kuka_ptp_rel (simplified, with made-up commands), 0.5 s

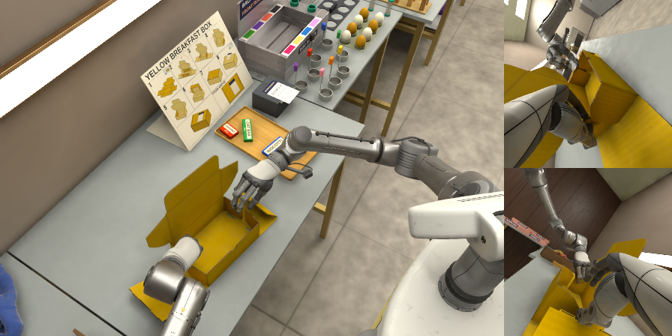R joints 33 45 -33 97 123 -51 -66, 595 -89 893, 4 67 -74, 9 74 67, 53, tips 13 18 134, 26 87 135, 7 87 135, -11 43 72. L joints 43 55 -63 114 47 -34 -21, 633 129 849, 50 -4 -86, -7 99 -9, 0, tips 19 -43 121, 20 -57 123, 7 -49 67, -11 -47 60. Torso joints 721. Base. Camera 108 433 1969, 41 -47 -78, -75 -66 0

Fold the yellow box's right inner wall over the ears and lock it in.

R: PTP_REL {A1 2.11, A2 4.70, A3 0.30, A4 3.55, A5 -0.89, A6 0.17, A7 6.29}
R: GRIP(30.0)
R: SET_thumb({thumb_x 1.5, thumb_y 12.1, thumb_z -0.1})
R: SET_index({index_x -0.7, index_y -14.0, index_z -0.1})
R: SET_middle({middle_x -0.1, middle_y -13.2, middle_z -0.3})
